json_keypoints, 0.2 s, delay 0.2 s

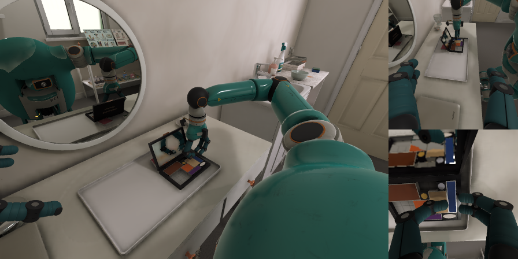R 432 -282 810, -1 0 -100, -9 -100 0, 17, tips 0 -17 129, 12 16 131, -12 16 131. L 428 169 1056, 7 -84 -54, -100 -3 -8, 126, tips 0 75 145, 12 -74 147, -12 -74 147. Base. Camera 124 177 1266, 49 -70 -52, -80 -59 4
{"right": {"points": [433.9, -281.9, 930.0, 434.0, -263.8, 810.0, 430.7, -300.2, 810.1], "thumb": [0.0, -17.2, 129.2], "index": [11.5, 16.4, 131.2], "middle": [-11.5, 16.4, 131.2]}, "left": {"points": [420.0, 269.8, 1120.7, 355.7, 167.0, 1049.6, 501.2, 171.6, 1061.5], "thumb": [0.0, 75.1, 145.4], "index": [11.5, -74.1, 146.5], "middle": [-11.5, -74.1, 146.5]}, "base": [0.0, 0.0, 0.000]}

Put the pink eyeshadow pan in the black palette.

{"right": {"points": [415.9, -289.1, 929.4, 415.9, -271.1, 809.4, 412.6, -307.5, 809.5], "thumb": [0.0, -17.1, 129.2], "index": [11.5, 16.9, 131.2], "middle": [-11.5, 16.8, 131.1]}, "left": {"points": [420.2, 269.8, 1120.6, 355.9, 167.1, 1049.5, 501.5, 171.7, 1061.4]}, "base": [16.2, 7.3, 0.000]}
